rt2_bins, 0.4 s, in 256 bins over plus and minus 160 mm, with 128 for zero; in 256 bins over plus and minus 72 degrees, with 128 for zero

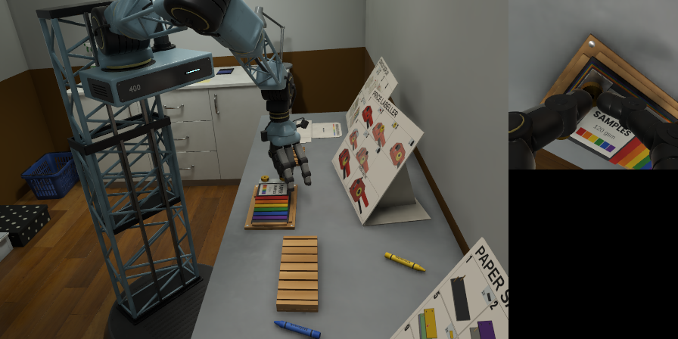R 416 264 78, 0 0 -100, 95 -30 0, 3, tips 0 -13 173, 30 94 176, 0 13 176, -30 95 176. Camera 1269 -627 704, -67 60 -44, 70 71 -9

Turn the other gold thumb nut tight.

0 128 128 133 127 127 85 255 128 128 128 128 128 128 128 128 128 128 128 128
